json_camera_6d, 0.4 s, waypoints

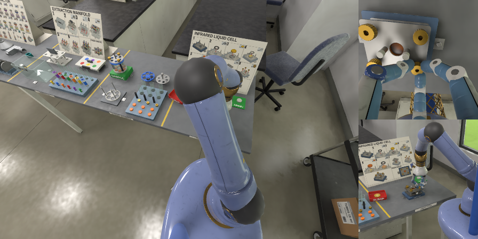R 204 -21 765, 0 53 85, 73 58 -36, 12, tips 0 -15 146, 10 7 146, -10 10 146. Base. Camera 703, 0 -53 -85
{"arm": {"position": [0.204, -0.021, 0.765], "rotation": [0.680, -0.620, 0.392, 0.733, 0.577, -0.360], "gripper": 0.012, "thumb": [0.000, -0.015, 0.146], "index": [0.010, 0.007, 0.146], "middle": [-0.010, 0.010, 0.146]}, "base": [0.000, 0.000, 0.000]}

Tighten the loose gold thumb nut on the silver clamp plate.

{"arm": {"position": [0.204, -0.022, 0.764], "rotation": [0.679, -0.620, 0.392, 0.734, 0.576, -0.360], "gripper": 0.012, "thumb": [0.000, -0.017, 0.146], "index": [0.012, 0.007, 0.146], "middle": [-0.010, 0.010, 0.146]}, "base": [0.000, 0.000, 0.000]}
